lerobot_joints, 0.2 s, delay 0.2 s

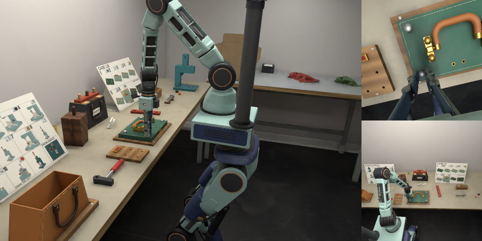R joints -13 38 -28 130 50 23 -61, 375 -78 52, 0 1 -100, 5 -100 -1, 18. Torso joints 367. Base. Camera -178 1207 638, 27 -90 -35, -95 -30 4
{"j1.pos": -12.6, "j2.pos": 38.2, "j3.pos": -28.4, "j4.pos": 130.3, "j5.pos": 49.7, "j6.pos": 23.1, "j7.pos": -60.5, "grip.pos": 13, "t1.pos": 367.3, "forward.pos": 0.0, "left.pos": 0.0, "turn_left.pos": 0.0}

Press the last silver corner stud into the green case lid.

{"j1.pos": -13.3, "j2.pos": 37.6, "j3.pos": -29.1, "j4.pos": 130.6, "j5.pos": 48.9, "j6.pos": 23.5, "j7.pos": -59.8, "grip.pos": 0, "t1.pos": 366.8, "forward.pos": 0.0, "left.pos": -0.1, "turn_left.pos": 0.0}
